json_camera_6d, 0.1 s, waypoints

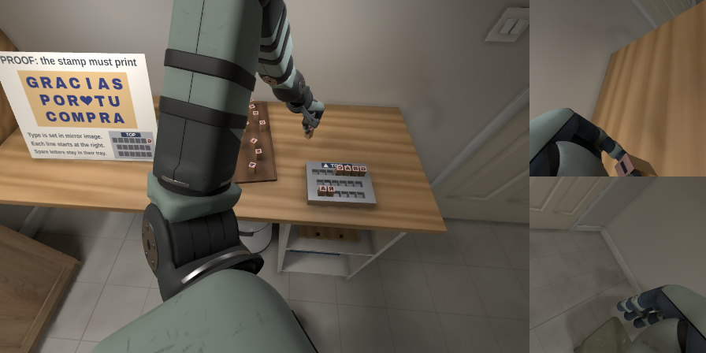R 473 364 203, 1 58 81, 98 -17 11, 81, tips 13 -10 103, 18 89 104, 3 90 105, -11 90 102. L 131 -138 679, 1 58 81, -74 55 -39, 6, tips 13 -26 104, 13 -51 105, 6 -38 53, -9 -36 48. Base. Head 58 54. Camera 580, 0 -58 -81
{"right": {"position": [0.473, 0.364, 0.203], "rotation": [-0.200, -0.796, 0.572, 0.980, -0.166, 0.113], "gripper": 0.081, "thumb": [0.013, -0.010, 0.103], "index": [0.018, 0.089, 0.104], "middle": [0.003, 0.090, 0.105], "ring": [-0.011, 0.090, 0.102]}, "left": {"position": [0.131, -0.138, 0.679], "rotation": [0.677, 0.596, -0.431, -0.736, 0.553, -0.391], "gripper": 0.006, "thumb": [0.013, -0.026, 0.104], "index": [0.013, -0.051, 0.105], "middle": [0.006, -0.038, 0.053], "ring": [-0.009, -0.036, 0.048]}, "base": [0.000, 0.000, 0.000], "head": [1.013, 0.949]}

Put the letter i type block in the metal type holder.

{"right": {"position": [0.473, 0.364, 0.203], "rotation": [-0.211, -0.796, 0.568, 0.978, -0.175, 0.118], "gripper": 0.081, "thumb": [0.013, -0.010, 0.103], "index": [0.018, 0.089, 0.104], "middle": [0.003, 0.090, 0.105], "ring": [-0.011, 0.090, 0.102]}, "left": {"position": [0.158, -0.118, 0.665], "rotation": [0.844, 0.436, -0.311, -0.536, 0.690, -0.487], "gripper": 0.000, "thumb": [0.014, -0.039, 0.099], "index": [0.015, -0.038, 0.100], "middle": [0.006, -0.038, 0.053], "ring": [-0.009, -0.035, 0.048]}, "base": [0.000, 0.000, -0.001], "head": [1.011, 0.949]}
